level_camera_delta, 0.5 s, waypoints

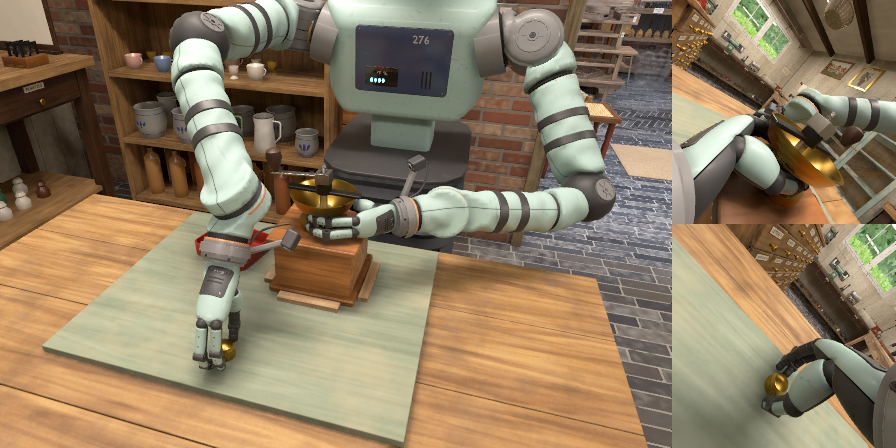R -140 463 456, 0 100 0, -27 0 -96, 38, tips 12 14 105, 20 64 106, 5 64 106. L -17 354 638, -93 1 36, 36 0 93, 50, tips 13 -9 105, 17 -69 105, 4 -74 105. Base. Camera 488, 1 51 86, 100 -2 0

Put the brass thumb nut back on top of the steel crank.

R500500500500500500484t500508500i500492500m500492500 L500500500500500500485t500493499i502503500m499505500 B500500500
